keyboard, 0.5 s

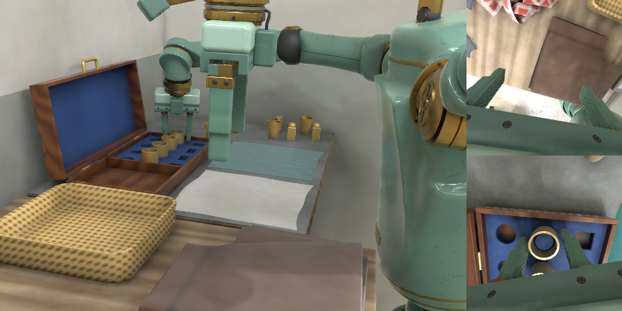R -127 370 1356, -1 99 17, 100 -1 6, 48. L 3 152 574, 0 100 0, 14 0 99, 110. Base. Camera 411, 2 29 96, 100 -5 0

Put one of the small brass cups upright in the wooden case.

R> d13 r48 w17 i2 q6 j1
